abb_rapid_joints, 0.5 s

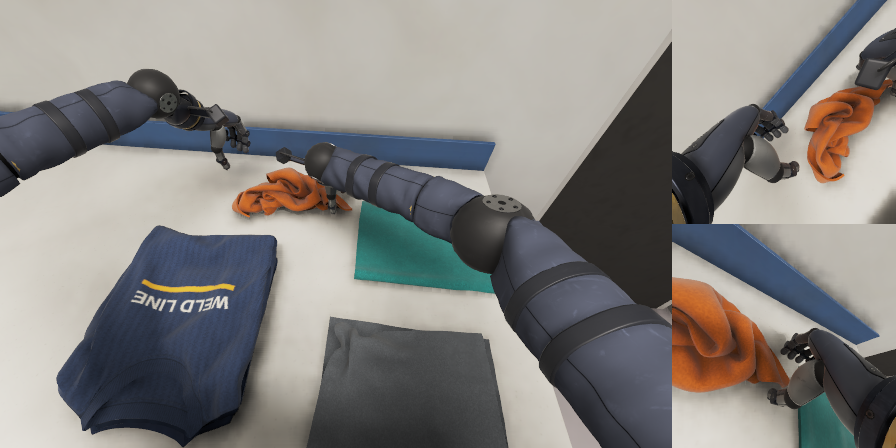R joints 76 -8 -93 43 43 -70 82, 689 55 831, 2 -1 -100, 95 -31 2, 60, tips 15 10 124, 21 84 125, 4 84 125, -13 85 122, -27 87 110. L joints 88 51 -91 79 81 -48 13, 681 293 953, 5 -2 -100, -95 31 -5, 50, tips 15 -15 125, 21 -79 126, 4 -79 126, -12 -80 122, -28 -82 110. Torso joints 666. Base. Head 6 49. Camera 128 8 1375, 66 7 -75, 10 -100 0
T_ROB_R: MoveAbsJ [75.8,-8.4,-93.4,43.5,42.6,-69.9,81.8], vmax, fine, tool0;
T_ROB_R: g_MoveTo 59.8;
T_ROB_R: Set_thumb [14.8,9.6,124.2];
T_ROB_R: Set_index [21.0,84.3,125.3];
T_ROB_R: Set_middle [3.7,84.4,125.2];
T_ROB_R: Set_ring [-12.8,84.5,121.9];
T_ROB_R: Set_little [-27.1,87.1,109.5];
T_ROB_L: MoveAbsJ [88.2,51.0,-91.4,78.7,81.1,-47.6,13.2], vmax, fine, tool0;
T_ROB_L: g_MoveTo 49.6;
T_ROB_L: Set_thumb [14.6,-14.5,124.6];
T_ROB_L: Set_index [21.1,-79.0,125.7];
T_ROB_L: Set_middle [3.7,-79.4,125.6];
T_ROB_L: Set_ring [-12.5,-79.5,121.6];
T_ROB_L: Set_little [-27.7,-81.8,109.5];
Set_torso [665.8];
Set_base [0.0,0.0,0.0];
Set_head [5.7,48.7];

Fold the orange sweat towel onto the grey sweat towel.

T_ROB_R: MoveAbsJ [74.3,-8.9,-93.7,42.0,41.4,-68.1,82.6], vmax, fine, tool0;
T_ROB_R: Set_thumb [14.9,10.2,124.2];
T_ROB_R: Set_index [21.0,84.1,125.3];
T_ROB_R: Set_middle [3.8,84.0,125.2];
T_ROB_R: Set_ring [-12.7,84.3,121.9];
T_ROB_R: Set_little [-27.5,86.6,109.5];
T_ROB_L: g_MoveTo 49.2;
T_ROB_L: Set_thumb [14.8,-15.2,124.6];
T_ROB_L: Set_index [21.1,-78.5,125.8];
T_ROB_L: Set_middle [3.7,-78.7,125.6];
T_ROB_L: Set_ring [-12.4,-79.0,121.6];
T_ROB_L: Set_little [-27.7,-82.0,109.5];
Set_head [5.6,48.7];
